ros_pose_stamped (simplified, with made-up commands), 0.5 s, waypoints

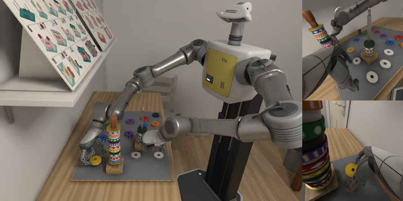R 797 63 902, -16 30 -94, 93 37 -4, 29, tips 14 19 124, 17 81 124, 7 47 71, -11 45 63. L 549 142 965, -24 -25 -94, -79 61 4, 38, tips 13 -13 128, 16 -88 130, 7 -47 80, -11 -43 71. Base. Camera 882 816 1569, -38 -82 -44, -92 40 5
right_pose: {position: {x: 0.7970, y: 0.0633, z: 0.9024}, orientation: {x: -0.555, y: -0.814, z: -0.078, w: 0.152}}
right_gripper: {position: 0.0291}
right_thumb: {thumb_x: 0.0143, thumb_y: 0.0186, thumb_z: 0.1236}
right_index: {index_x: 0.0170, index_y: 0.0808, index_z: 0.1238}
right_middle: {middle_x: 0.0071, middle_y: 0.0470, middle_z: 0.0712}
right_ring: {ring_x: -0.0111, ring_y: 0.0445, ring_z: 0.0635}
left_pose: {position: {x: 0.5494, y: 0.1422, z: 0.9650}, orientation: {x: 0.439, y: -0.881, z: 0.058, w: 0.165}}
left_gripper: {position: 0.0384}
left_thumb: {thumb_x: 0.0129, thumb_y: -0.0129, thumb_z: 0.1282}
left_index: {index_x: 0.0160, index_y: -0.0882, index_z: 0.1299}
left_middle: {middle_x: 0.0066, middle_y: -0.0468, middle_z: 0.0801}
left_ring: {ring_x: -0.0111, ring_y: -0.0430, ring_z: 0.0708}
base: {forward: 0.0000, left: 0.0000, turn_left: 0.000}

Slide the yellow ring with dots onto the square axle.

right_pose: {position: {x: 0.7288, y: 0.0143, z: 0.9863}, orientation: {x: -0.609, y: -0.774, z: -0.089, w: 0.148}}
right_gripper: {position: 0.0149}
right_thumb: {thumb_x: 0.0150, thumb_y: 0.0289, thumb_z: 0.1219}
right_index: {index_x: 0.0184, index_y: 0.0700, index_z: 0.1211}
right_middle: {middle_x: 0.0071, middle_y: 0.0480, middle_z: 0.0682}
right_ring: {ring_x: -0.0111, ring_y: 0.0455, ring_z: 0.0605}
left_pose: {position: {x: 0.5491, y: 0.1420, z: 0.9652}, orientation: {x: 0.439, y: -0.881, z: 0.058, w: 0.164}}
left_gripper: {position: 0.0382}
left_thumb: {thumb_x: 0.0126, thumb_y: -0.0134, thumb_z: 0.1278}
left_index: {index_x: 0.0157, index_y: -0.0890, index_z: 0.1290}
left_middle: {middle_x: 0.0066, middle_y: -0.0468, middle_z: 0.0802}
left_ring: {ring_x: -0.0111, ring_y: -0.0430, ring_z: 0.0710}
base: {forward: 0.0001, left: 0.0000, turn_left: 0.000}
